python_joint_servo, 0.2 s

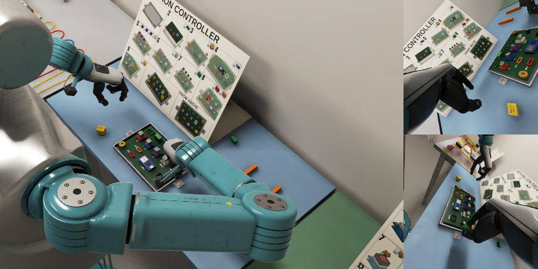R joints 83 42 -113 117 50 -31 23, 371 -69 875, 1 2 -100, 35 94 2, 1, tips 16 35 124, 16 56 125, 7 45 62. L joints 37 67 -65 129 24 -54 53, 389 231 880, 2 0 -100, -94 34 -2, 18, tips 15 -23 124, 15 -70 125, 6 -43 74. Torso joints 351. Base. Camera -57 -648 1917, 42 47 -78, 76 -65 1
right.servo_j([1.443, 0.732, -1.974, 2.044, 0.878, -0.534, 0.402])
right.gripper.move(0.001)
right.move_thumb(0.016, 0.035, 0.124)
right.move_index(0.016, 0.056, 0.125)
right.move_middle(0.007, 0.045, 0.062)
left.servo_j([0.646, 1.168, -1.140, 2.260, 0.424, -0.935, 0.925])
left.gripper.move(0.018)
left.move_thumb(0.015, -0.023, 0.124)
left.move_index(0.015, -0.070, 0.125)
left.move_middle(0.006, -0.043, 0.074)
torso.move(0.351)
base.move(0.000, 0.000, 0.000)

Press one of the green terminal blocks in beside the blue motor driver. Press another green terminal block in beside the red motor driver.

right.servo_j([1.252, 0.603, -1.766, 2.038, 0.575, -0.848, 0.835])
right.gripper.move(0.000)
right.move_thumb(0.018, 0.048, 0.120)
right.move_index(0.018, 0.044, 0.120)
left.servo_j([0.645, 1.260, -1.149, 2.248, 0.485, -0.809, 0.849])
